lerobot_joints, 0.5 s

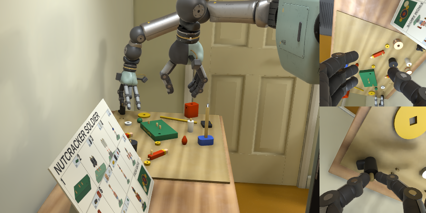R joints 91 40 -120 54 -53 19 -7, 689 -420 64, 19 10 -98, -47 88 0, 7, tips 0 -13 144, 23 98 133, 0 11 147, -23 95 136. L joints 128 44 -119 110 -65 29 -17, 517 178 302, 3 -24 -97, 100 9 1, 45, tips 0 33 145, 23 -30 146, 0 -30 146, -23 -30 146. Torso joints 778. Base. Camera 668 1179 590, -8 -94 -32, -100 8 2
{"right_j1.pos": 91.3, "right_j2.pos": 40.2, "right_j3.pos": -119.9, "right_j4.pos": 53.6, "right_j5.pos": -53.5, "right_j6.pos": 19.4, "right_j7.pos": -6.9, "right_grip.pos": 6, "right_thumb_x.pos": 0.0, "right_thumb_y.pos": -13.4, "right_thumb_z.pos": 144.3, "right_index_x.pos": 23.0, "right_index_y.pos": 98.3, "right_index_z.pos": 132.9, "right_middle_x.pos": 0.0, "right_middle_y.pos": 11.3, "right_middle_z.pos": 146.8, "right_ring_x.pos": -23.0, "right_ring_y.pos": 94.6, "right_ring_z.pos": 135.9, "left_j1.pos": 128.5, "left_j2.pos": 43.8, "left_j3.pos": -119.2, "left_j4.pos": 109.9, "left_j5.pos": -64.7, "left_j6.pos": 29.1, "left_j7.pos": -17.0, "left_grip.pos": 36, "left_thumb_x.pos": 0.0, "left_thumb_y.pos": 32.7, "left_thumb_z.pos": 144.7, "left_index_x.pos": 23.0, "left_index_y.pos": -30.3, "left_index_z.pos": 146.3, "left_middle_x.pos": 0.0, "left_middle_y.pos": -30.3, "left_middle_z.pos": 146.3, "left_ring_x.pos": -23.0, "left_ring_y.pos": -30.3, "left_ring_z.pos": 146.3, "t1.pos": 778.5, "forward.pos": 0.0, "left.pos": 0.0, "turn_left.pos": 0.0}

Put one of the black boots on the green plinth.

{"right_j1.pos": 98.0, "right_j2.pos": 43.3, "right_j3.pos": -122.8, "right_j4.pos": 66.8, "right_j5.pos": -55.4, "right_j6.pos": 18.0, "right_j7.pos": -12.6, "right_grip.pos": 0, "right_thumb_x.pos": 0.0, "right_thumb_y.pos": -4.8, "right_thumb_z.pos": 140.2, "right_index_x.pos": 23.0, "right_index_y.pos": 88.3, "right_index_z.pos": 139.1, "right_middle_x.pos": 0.0, "right_middle_y.pos": -4.9, "right_middle_z.pos": 139.3, "right_ring_x.pos": -23.0, "right_ring_y.pos": 88.2, "right_ring_z.pos": 140.5, "left_j1.pos": 128.4, "left_j2.pos": 43.8, "left_j3.pos": -119.2, "left_j4.pos": 109.9, "left_j5.pos": -64.7, "left_j6.pos": 29.1, "left_j7.pos": -17.0, "left_grip.pos": 36, "left_thumb_x.pos": 0.0, "left_thumb_y.pos": 32.1, "left_thumb_z.pos": 144.5, "left_index_x.pos": 23.0, "left_index_y.pos": -30.3, "left_index_z.pos": 145.9, "left_middle_x.pos": 0.0, "left_middle_y.pos": -30.3, "left_middle_z.pos": 145.9, "left_ring_x.pos": -23.0, "left_ring_y.pos": -30.3, "left_ring_z.pos": 145.9, "t1.pos": 778.9, "forward.pos": 0.1, "left.pos": 0.1, "turn_left.pos": 0.0}
